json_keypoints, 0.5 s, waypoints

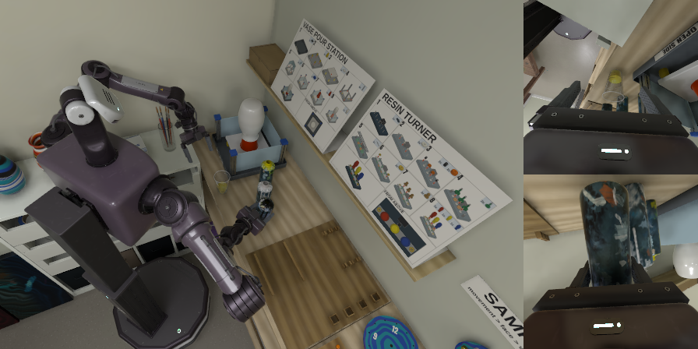R 398 -363 138, 95 -18 -27, 22 97 13, 64. L 480 30 162, -18 -47 -86, 97 -22 -8, 110. Base. Camera -219 -591 1174, 58 25 -78, 50 -86 9
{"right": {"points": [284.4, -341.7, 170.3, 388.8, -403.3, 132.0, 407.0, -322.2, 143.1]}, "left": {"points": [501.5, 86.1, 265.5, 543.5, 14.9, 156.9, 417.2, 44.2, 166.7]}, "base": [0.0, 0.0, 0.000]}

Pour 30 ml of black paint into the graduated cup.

{"right": {"points": [256.0, -267.3, 181.4, 371.5, -265.2, 132.1, 359.5, -198.9, 162.2]}, "left": {"points": [502.1, 85.9, 265.2, 544.1, 14.7, 156.6, 417.8, 44.0, 166.4]}, "base": [-0.1, 0.0, 0.000]}
